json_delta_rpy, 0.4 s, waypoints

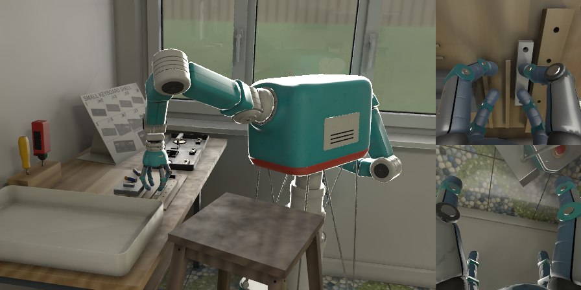R 152 -253 553, -2 2 -100, 99 13 -2, 126, tips 0 -73 123, 72 0 123, 0 72 123, -72 0 123. L 238 495 760, 0 -1 -100, -4 -100 1, 38, tips 0 25 123, 26 0 123, 0 -26 123, -25 0 123. Base. Camera -889 1157 1291, 74 -61 -29, -63 -78 3

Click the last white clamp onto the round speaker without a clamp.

{"right": {"position": {"x": 0.3, "y": 0.2, "z": -0.1}, "rotation": {"roll": 0.0, "pitch": 0.1, "yaw": 0.0}}, "left": {"position": {"x": 17.2, "y": -17.1, "z": -2.1}, "rotation": {"roll": 0.0, "pitch": 0.0, "yaw": 0.4}, "grip": 0.31, "thumb": {"thumb_x": 0.0, "thumb_y": 0.9, "thumb_z": 0.9}, "index": {"index_x": 0.4, "index_y": 0.0, "index_z": -0.3}, "middle": {"middle_x": 0.0, "middle_y": -0.2, "middle_z": -0.3}, "ring": {"ring_x": -1.1, "ring_y": 0.0, "ring_z": 0.3}}, "base": {"forward": 0.1, "left": 0.0, "turn_left": 0.0}}
